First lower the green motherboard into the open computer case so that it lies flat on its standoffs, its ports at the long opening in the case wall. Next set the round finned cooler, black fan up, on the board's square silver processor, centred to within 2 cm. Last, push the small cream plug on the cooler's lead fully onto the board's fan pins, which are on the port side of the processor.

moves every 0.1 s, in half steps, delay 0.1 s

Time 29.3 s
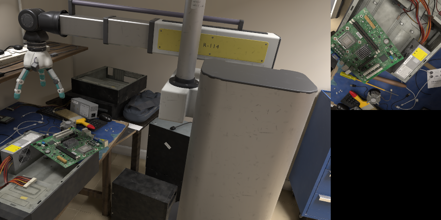C524 R397594476500600500402500521142t500418647i571541647m429541647e421532471

hold
R493500505502498504500
R483498504501494511500
R474498512503488518500
R466496519505482525500
R466494526508478528500
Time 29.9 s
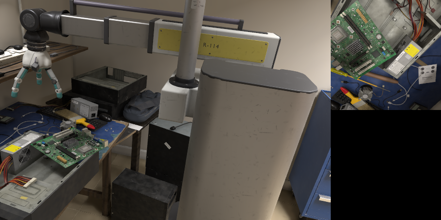C524 R393594478491600501402491516142t500418647i571541647m429541647e422532472

R466488526510474529500
R469486529513472529500
R476484526512472526500
R481484529515472523500
R487482528516470521500
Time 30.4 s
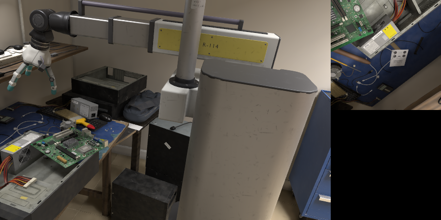C524 R385590484468595505406468491142t500418647i571541647m429541647e428532475

R496484530517470517500
R506486531518468512500
R517490532521468507500
R528496529520466501500
R537500528519466495500
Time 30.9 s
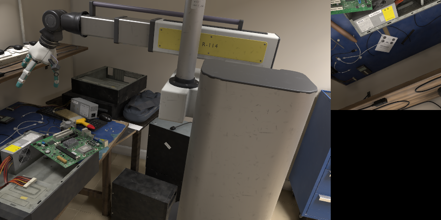C524 R385587492456589509416462461142t500418647i571541647m429541647e436532480

R546506523516466490500
R553510521514468486500
R563514518511470480500
R567514514508470478500
R572516507505470475500
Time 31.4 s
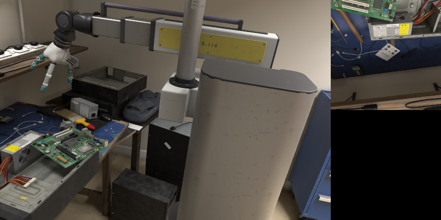C524 R398589498463593508428477434142t500418647i571541647m429541647e444532484

R574516504502472473500
R577514504500474472500
R570512503499478473500
R557508500498484477500
R537504497497490485500
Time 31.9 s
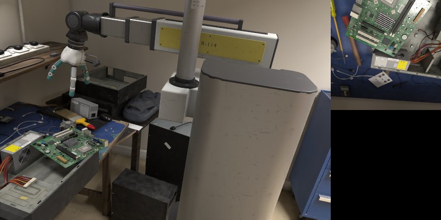C524 R417593498483599503442492419142t500418647i571541647m429541647e450532488

hold
hold
hold
R471500513t500502500i498499500m502499500
R450500526500502500500t500505500i495497500m505497500
